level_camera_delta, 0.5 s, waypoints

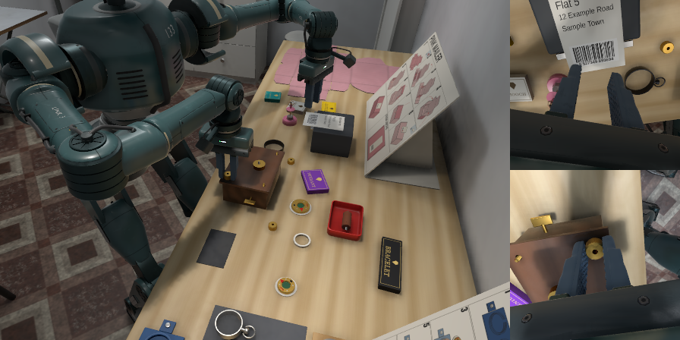R -54 562 672, 0 100 0, -97 0 24, 18. L 170 512 935, 0 100 -1, -61 -1 -79, 30. Base. Camera 646, 1 63 77, 100 -2 0

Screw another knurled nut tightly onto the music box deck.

R500500500500638500491 L500500500 B500500500
